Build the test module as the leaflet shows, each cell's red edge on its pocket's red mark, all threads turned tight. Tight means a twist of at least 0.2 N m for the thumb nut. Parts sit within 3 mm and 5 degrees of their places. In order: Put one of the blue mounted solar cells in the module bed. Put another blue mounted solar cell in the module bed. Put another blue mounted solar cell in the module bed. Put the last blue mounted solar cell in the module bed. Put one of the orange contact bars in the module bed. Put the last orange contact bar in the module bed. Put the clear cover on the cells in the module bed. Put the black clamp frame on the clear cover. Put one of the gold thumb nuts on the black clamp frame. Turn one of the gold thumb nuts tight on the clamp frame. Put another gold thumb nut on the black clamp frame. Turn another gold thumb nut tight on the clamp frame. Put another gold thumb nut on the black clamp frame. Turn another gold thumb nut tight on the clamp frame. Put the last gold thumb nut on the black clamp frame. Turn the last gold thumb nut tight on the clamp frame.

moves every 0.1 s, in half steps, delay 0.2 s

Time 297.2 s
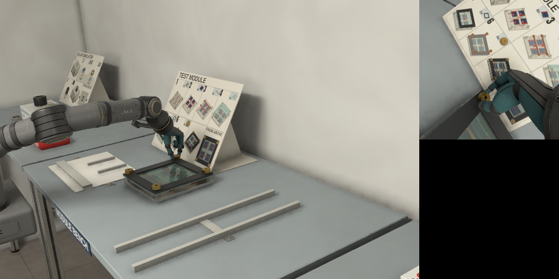C517 R462624621501600500565499576010t511523604i513554605m506537553e394569542

R501498498500544500500
R501498498500544500500
R501498498500544500500
R500498497500544500500t510536481
R500498497500544500500
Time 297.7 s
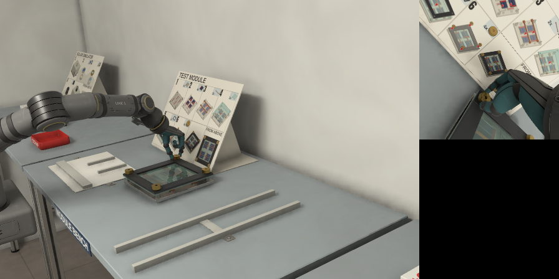C517 R462624622500600500584500555010t509523604i514554605m506537553e392562546

R500498497500544500500
R500498497499544502500
R500498497499544502500t512536481e498496532
R500498497499534502500
hold
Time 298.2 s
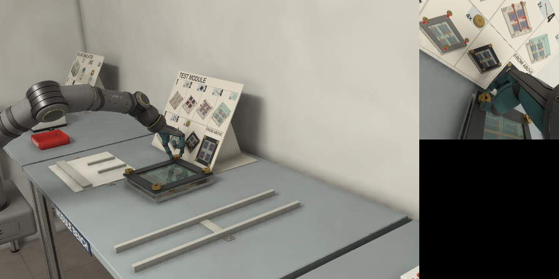C517 R462624622500600500597499525009t508524603i514553605m506537553e390557552

Rt514536481i507463477
hold
hold
Rt515537481i507463478
R498498496500502500500
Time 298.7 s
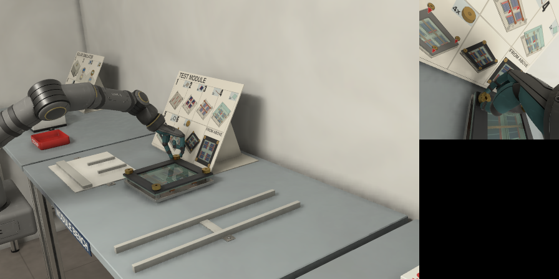C517 R462624622500600500599500511009t508523604i514553605m506537553e390557555

hold
hold
R498498499
hold
Rt514537480i508463478
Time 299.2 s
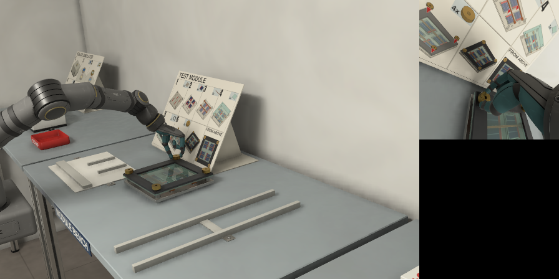C517 R462624621501600500599499510010t510523604i514553605m506537553e390557555

hold
hold
hold
hold
hold
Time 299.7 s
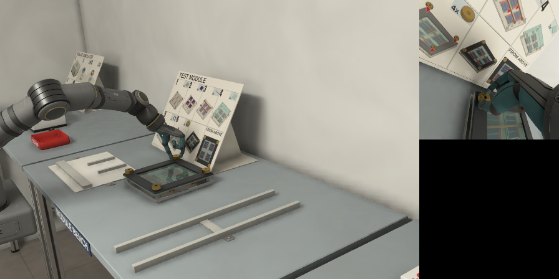C517 R462624621501600500599499510010t512523604i513553605m506537553e390557555

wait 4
Rt507521493i503480492
Rt500501500i500499500
Rt500499500i500501500
Rt500499500i500501500
Rt501498500i500501500
Rt501497500i501501500
Rt501493500i501507500m500499503
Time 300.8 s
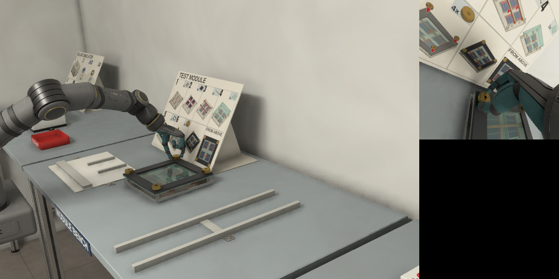C517 R462624621500600500600500510014t512521604i513557606m506537553e390557555

Rt501492500i501511499m500500505
Rt501494500i500509499m500500506
Rt500498500i499503500m500500505
Rm500500504
Rm500500503
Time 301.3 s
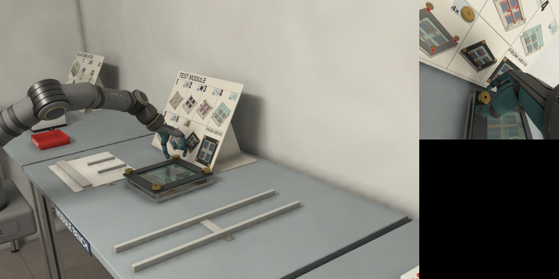C517 R462624621500600500600500510026t513513604i513567605m506537558e390557555

hold
hold
R500480500t500495500i500505500
R497460498
R480432487
R460412474
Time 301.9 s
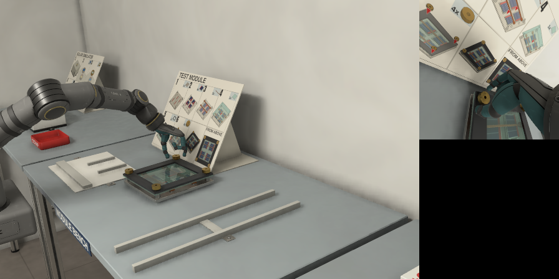C517 R462623621500600500600500510029t513511604i512568606m506537562e390557555

R441402462e450430450
R431402456e441428446
R434418458e443438453
R445438467
R465462480
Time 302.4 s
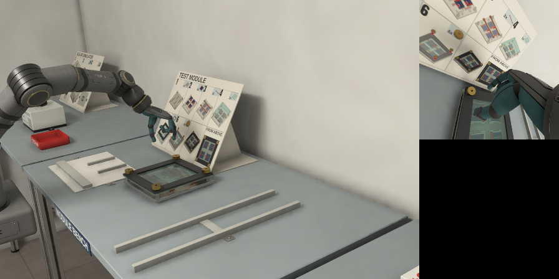C517 R453605616501600501600499510033t513508604i512570606m506537562e383546548

hold
R495494496499500502500
R500498497
hold
hold
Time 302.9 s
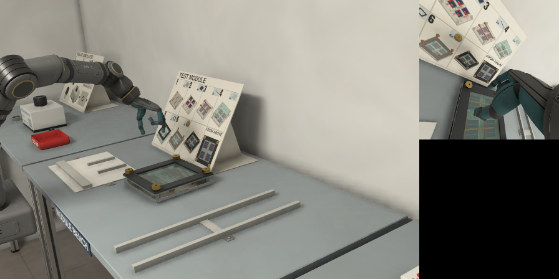C517 R447599612500600500600500510033t513508604i512570606m506537562e376539544

hold
hold
hold
hold
hold
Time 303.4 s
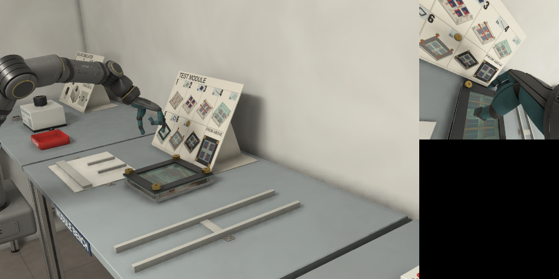C517 R447599612500600500600500510033t513508604i512570606m506537562e376539544

hold
hold
hold
hold
hold
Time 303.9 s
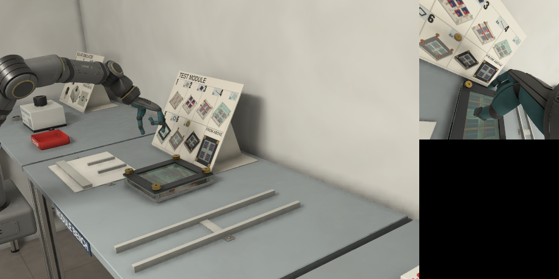C517 R447599612500600500600500510033t513508604i512570606m506537562e376539544

done
